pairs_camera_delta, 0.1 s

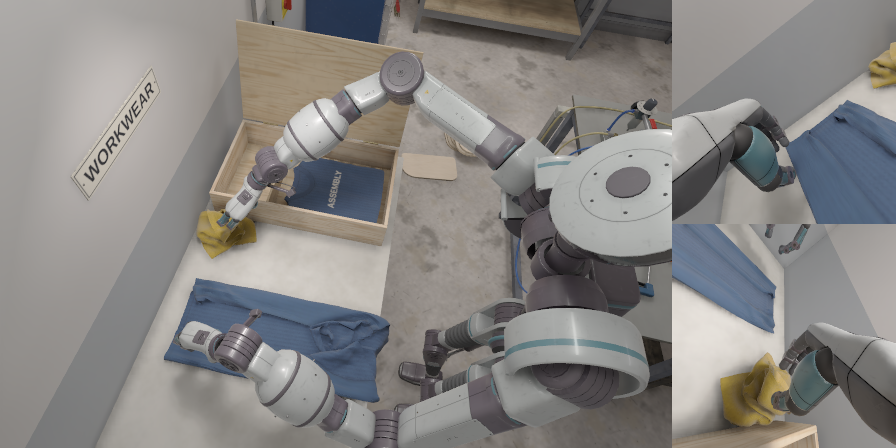R -328 -23 1372, -37 28 89, -61 65 -46, 42, tips 22 27 154, 30 89 155, 6 89 155. L -359 330 1127, -18 50 85, 93 35 -1, 37, tips 21 -29 153, 30 -87 155, 6 -87 154. Base. Camera 2146, 6 -54 -84

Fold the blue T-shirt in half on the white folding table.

R: position x=+0 y=+0 z=+0 grip=+1 thumb thumb_x=+0 thumb_y=+0 thumb_z=+0 index index_x=+0 index_y=-1 index_z=+0 middle middle_x=+0 middle_y=+0 middle_z=+0 | L: position x=-42 y=+6 z=+10 rotation rx=-0.2 ry=-1.4 rz=-0.9 grip=+1 thumb thumb_x=+0 thumb_y=-1 thumb_z=+0 middle middle_x=+0 middle_y=+0 middle_z=+0 | base forward=+0 left=+0 turn_left=+0.0
